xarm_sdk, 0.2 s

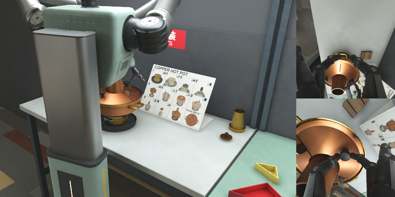R 450 54 225, 0 1 -100, 62 -79 -1, 23, tips 0 -23 144, 23 90 139, 0 18 145, -23 92 138. L 461 329 324, 1 0 -100, 96 -29 1, 21, tips 0 20 145, 23 -102 129, 0 -19 146, -23 -103 129. Base. Camera -834 -577 748, 85 33 -40, 37 -93 1
right.set_servo_cartesian([450.4, 54.4, 224.6, -179.6, -0.1, 38.1])
right.set_gripper_position(155)
right.move_thumb(0.0, -22.5, 144.4)
right.move_index(23.0, 90.3, 139.2)
right.move_middle(0.0, 18.2, 145.4)
right.move_ring(-23.0, 91.9, 138.0)
left.set_servo_cartesian([461.3, 328.5, 324.1, 179.5, 0.1, 73.1])
left.set_gripper_position(144)
left.move_thumb(0.0, 20.4, 145.3)
left.move_index(23.0, -102.5, 129.0)
left.move_middle(0.0, -18.7, 146.4)
left.move_ring(-23.0, -102.6, 129.3)
base.move(0.0, 0.0, 0.0)

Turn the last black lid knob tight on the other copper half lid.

right.set_servo_cartesian([449.8, 54.9, 225.8, -179.7, -0.5, 21.6])
right.set_gripper_position(54)
right.move_thumb(0.0, -13.5, 141.4)
right.move_index(23.0, 89.1, 139.6)
right.move_middle(0.0, 6.2, 141.4)
right.move_ring(-23.0, 87.6, 140.7)
left.set_servo_cartesian([461.3, 328.6, 324.1, 179.5, 0.0, 73.1])
left.set_gripper_position(146)
left.move_thumb(0.0, 20.3, 145.4)
left.move_index(23.0, -102.3, 129.2)
left.move_middle(0.0, -19.0, 145.8)
left.move_ring(-23.0, -102.5, 129.4)
base.move(-0.1, 0.2, 0.0)
